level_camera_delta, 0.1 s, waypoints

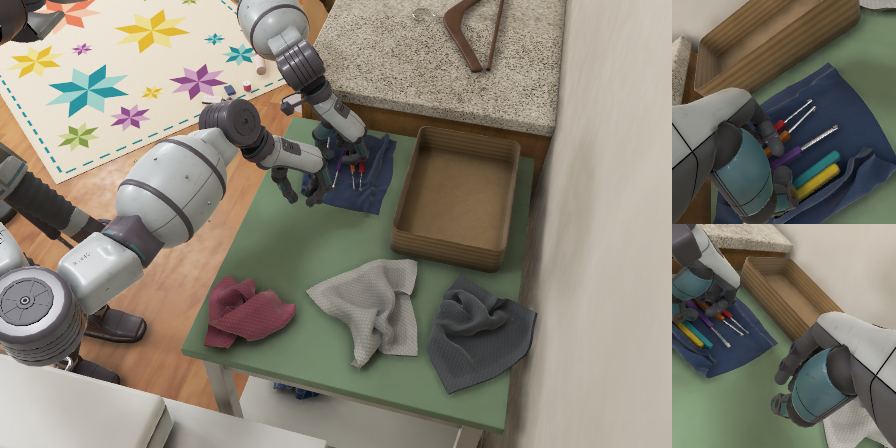R -76 973 914, 1 100 0, 99 -1 15, 13, tips 22 41 153, 30 75 154, 6 75 154. L -2 1067 1112, -13 99 3, -96 -13 23, 6, tips 24 -38 132, 27 -76 133, 9 -54 83. Camera 1079, 0 76 65, 100 1 0

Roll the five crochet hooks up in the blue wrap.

R500501501500501500499t500500500i500500500m500499500 L499502502500500501499t500499500i500499501m500499498
